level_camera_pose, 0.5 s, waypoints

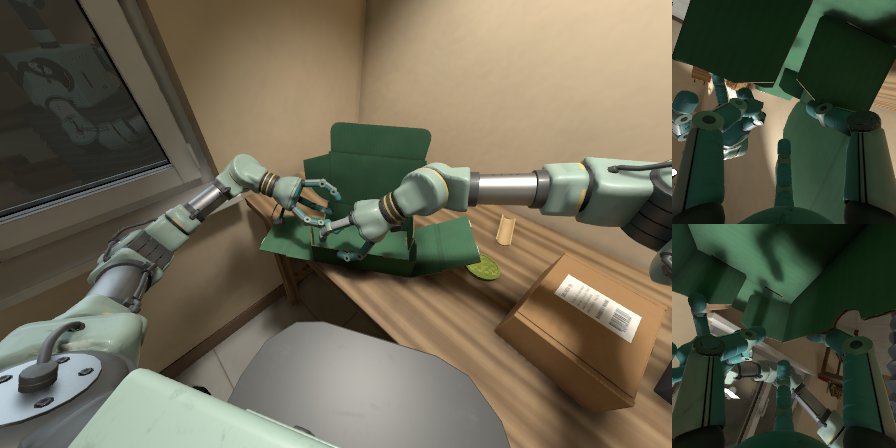R -3 398 352, -70 71 13, -20 -2 -98, 50, tips 0 -32 146, 30 19 147, -28 16 146. L -16 386 446, 92 34 -20, -12 72 68, 59, tips 0 37 147, 33 -19 147, -32 -18 147. Base. Camera 495, 0 70 71, 100 0 0
R499599338430571513480498402050t500500500i500500500m500500500 L496597361592534480488572568059t500500500i500500500m500500500 B500500500

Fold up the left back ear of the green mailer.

R500599341430570513480498402046i496493498m499500500 L495600360594527480502556583050t500496499i493504499m506503499
